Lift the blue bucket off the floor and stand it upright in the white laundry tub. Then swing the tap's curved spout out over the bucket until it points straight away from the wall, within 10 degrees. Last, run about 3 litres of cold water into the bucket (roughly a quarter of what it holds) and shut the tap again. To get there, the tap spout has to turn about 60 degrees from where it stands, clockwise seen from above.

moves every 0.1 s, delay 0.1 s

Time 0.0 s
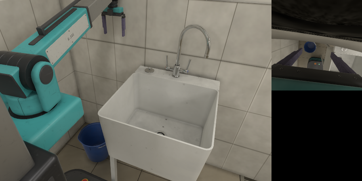C534 R462601564500600500592500461128e456536540

hold
R497505500
R491512499500501500495
R484523497500503499500
R477532496500504499492
R472539495499505499500
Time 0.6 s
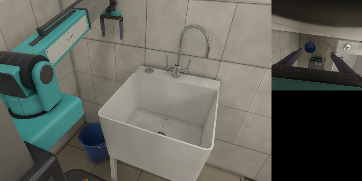C534 R458608563501600500591499459128e453541540

R470543495499505498490
R470544495500505498500
R469544495500505499496
R468544495500505499500
R469544495499505499496
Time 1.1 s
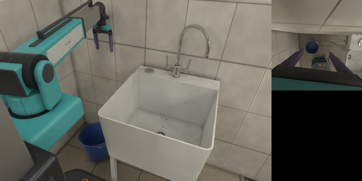C534 R442631560503600499587496450112e437560537

R469545495499505499500
R470545495499505499497
R469545495499505499500
R469545496499505499496
R470545496499505500500
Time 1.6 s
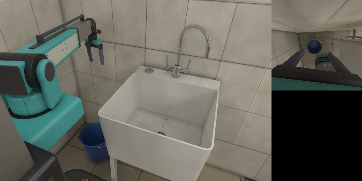C534 R424657558506600496581493442101e419584536

R470545496499505500497
R471545496499505499500
R471546496499505499496
R472547496499505500500
R473547496499505500497
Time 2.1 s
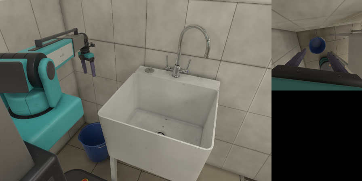C534 R409681556507600493575490435094e405606536

R473547496500505499500
R473547496500504499496
R473547496500504500500
R475548496499504500497
R478550496499504500500
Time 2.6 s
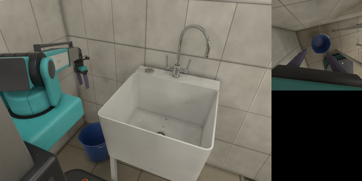C534 R397703554508599492570489430085e395623536

R482551498500503499497
R486550498500502500500
R490547499500502500500
R495539500
R498528500
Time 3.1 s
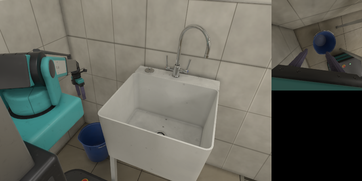C534 R389730553508599490566487426081e386650537

R499516500
hold
R500501500
hold
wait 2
R500503500
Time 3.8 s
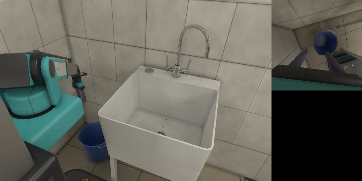C534 R389735553508599491566488426081e386654537

R500508500e500508500
R500513500e500513500
R500517500e500517500
R500521500e501521500
R500524500e501524500
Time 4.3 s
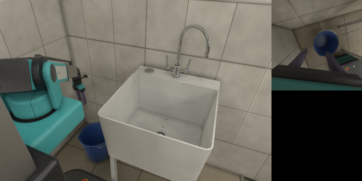C534 R389742552508599491566488426081e386661537

R500523500e500523500
R500521500e500521500
R500520500e500521500
R500522500e500523499
R500523500e500523500
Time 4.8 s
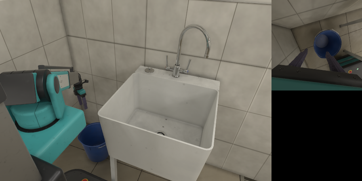C534 R389753552508599491566488426081e386670537

R500523500e500523500
R500522500e500522500
R500521500e500521500
R500520500e500520500
R500519500e500520499
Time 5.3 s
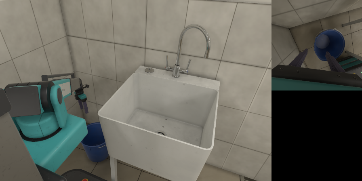C534 R389766552508599491566488426081e386684537

R500517500e500518499
R500516500e500516500
R500517500e500517500
R500518500e500518500
R500517500e500517500
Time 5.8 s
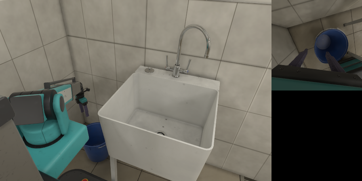C534 R389774552508599491566488426081e386691537

R500516500e500517500
R500519500e500519500
R500521500e500521500
R500519500e500519500
R500517500e500517500
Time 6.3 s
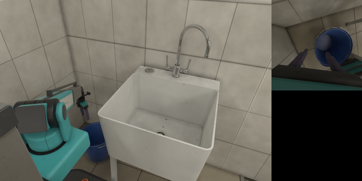C534 R389784552508599491566488426081e386701537

R500517500e500517500
R500518500e500518500
R500517500e500518500
R500515500e500516500
R500511500
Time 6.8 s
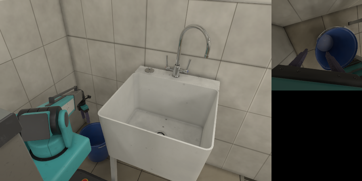C534 R389792552508599491566488426081e386710537

Re500506499
hold
R501502500e500502500
Re500502500
hold
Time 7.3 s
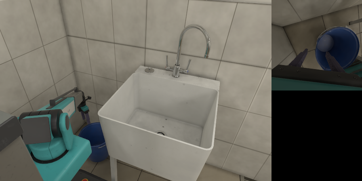C534 R389795552508599491566488426081e386713537

hold
R499507499500500500490
R499516498500500500479
R499525498
R500529497500500500474
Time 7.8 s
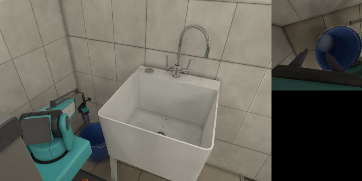C534 R389799552508599491566488426081e386716537

R501531497
R502529497501500500482
R503528498
R503527497500500500497
R502524498
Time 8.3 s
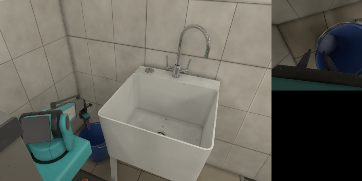C534 R389814550508599491566488426048e387730536

R501519498
R501511499
hold
hold
R500499500500500500460
R500500500500500500460
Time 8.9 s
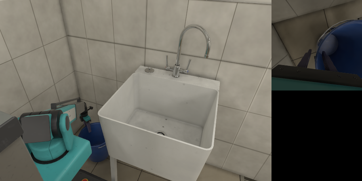C534 R390821550508599491566488426048e387737536

R500500500500500500460
R500500500500500500460
hold
R500499500500500500500
R500498500
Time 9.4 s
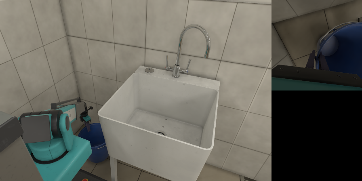C534 R390821550508599491567488427015e388737535

R500490500
R500480501
R501468500
R500461500
R500465499
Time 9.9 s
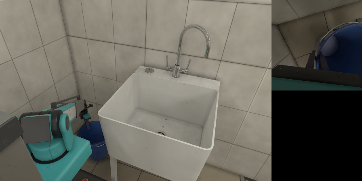C534 R390812550507599492567490426015e388731535

R500475500
R501487499
hold
R500498500498500498500
R500499500
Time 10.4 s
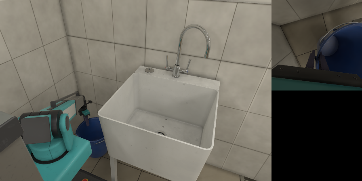C534 R390803550507599492567489426015e388721534

hold
R501497499
R501491499e499491501
R500482500498500498500e499483501
R500475500e499475502
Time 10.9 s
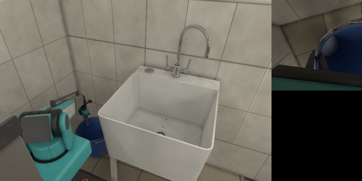C534 R390801550507599492567489426015e388720534

R500471500e499472500
R501469499e500470499
R501469499e500470499
R500473500e500474499
R500480500e499480500
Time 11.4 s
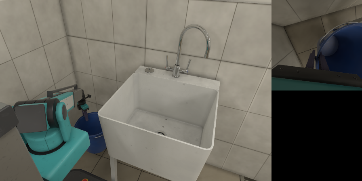C534 R390786550508599491567488426015e388706535

R500489499
hold
hold
hold
hold
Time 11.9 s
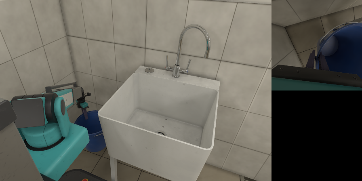C534 R390783550508599491567488426015e387701535

hold
R501488500
R502476500
R504461501499502498500
R506453501499504499500
R509446502499505499500
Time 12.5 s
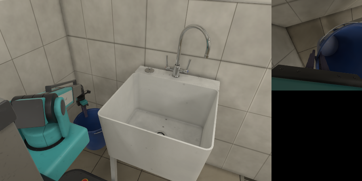C534 R391774550508599491566488426015e388693534

R511444502500506499500
R513443502500508498500
R515444502499509499500
R517444502499509499500
R518444501499509499500
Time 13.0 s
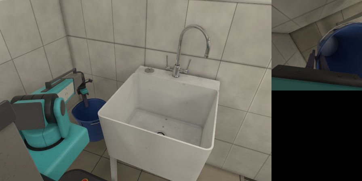C534 R396746551507599491556489418015e394668534

R518444500499509498500
R519445500498510498500
R520446500498510499500
R520445499498510499500
R520445499498510499500
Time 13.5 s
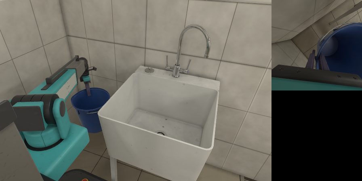C534 R406718552505599489540488409015e403643535

R520445499497509498500
R520446499497509499500
R520446499497510499500
R519445498497510499500
R520445499498510498500
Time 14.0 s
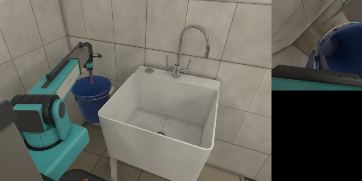C534 R416690551503599486523486404015e413619536

R519445499498510499500
R519445499498510499500
R519445499499510499500
R518445500500510499500
R518445500501511499500
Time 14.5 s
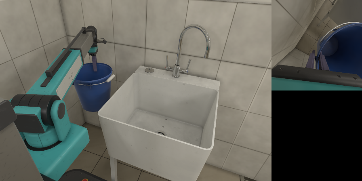C534 R426661551502599485504485401015e423594537

R518445500501511499500
R518445500502511499500
R520445500503512499500
R521446500504512500500
R523447500504511500500
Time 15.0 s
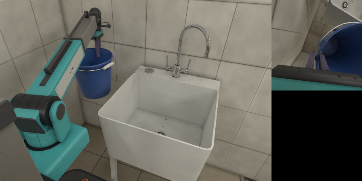C534 R437630552500600492481492402015e435564533

R526448499504511499500
R529450498504511499500
R532452496504510499500
R536455494504509499500
R540459492504508499500
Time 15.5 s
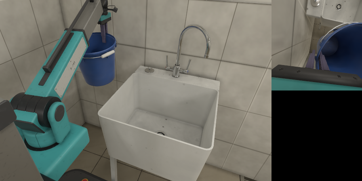C534 R451605551500600502462502407015e448542526

R543463491504507499500
R546467489503506498500
R548471487502505498500
R550475484501504498500
R551478481500504498500
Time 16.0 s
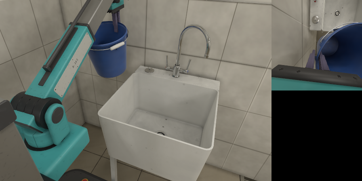C534 R472589546503599510453510412015e462531518

R552482479500503497500
R552486477500503497500
R552490475499504498500
R550493472498504499500
R549498470497504499500
